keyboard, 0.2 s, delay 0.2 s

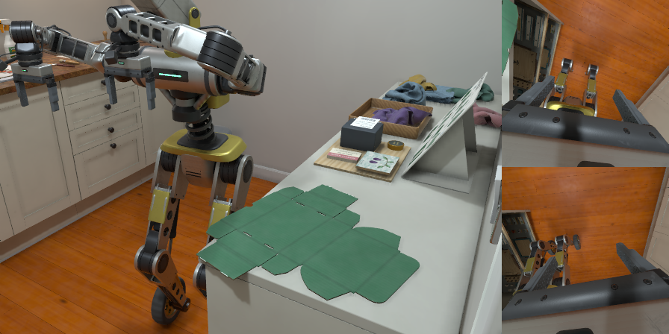R -629 389 1244, 0 100 0, -93 0 38, 110. L -311 335 1100, 0 100 0, -93 0 38, 110. Base. Camera 597, 0 43 90, 100 -1 0

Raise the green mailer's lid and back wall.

B 2 0 2.1
